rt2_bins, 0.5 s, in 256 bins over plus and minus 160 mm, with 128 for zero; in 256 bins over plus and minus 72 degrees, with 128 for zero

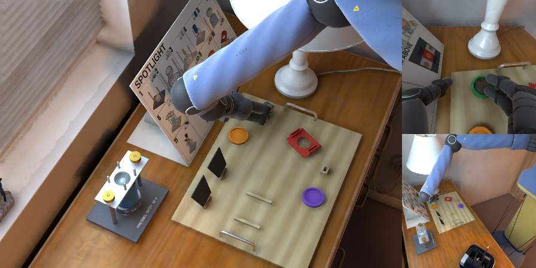R 736 -676 804, -16 -70 -70, -98 22 0, 70, tips 0 -47 176, 15 45 177, -15 45 176. Base. Camera 406 408 2222, 24 -53 -81, -92 -39 -1

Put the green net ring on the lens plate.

0 109 169 128 135 127 129 137 128 128 128 128 128 128 128 128 128 128 128 128
